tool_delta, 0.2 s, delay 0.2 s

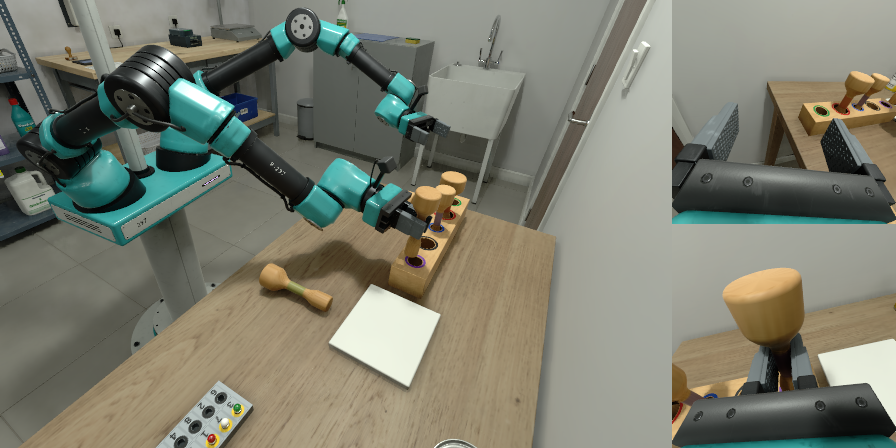R 176 377 525, 80 15 -59, -59 0 -80, 17. L 308 365 978, 62 9 -78, -78 0 -63, 94. Camera 524, 2 59 81, 100 -4 0

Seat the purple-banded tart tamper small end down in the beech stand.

R497498508500507500485 L500500500500500500500
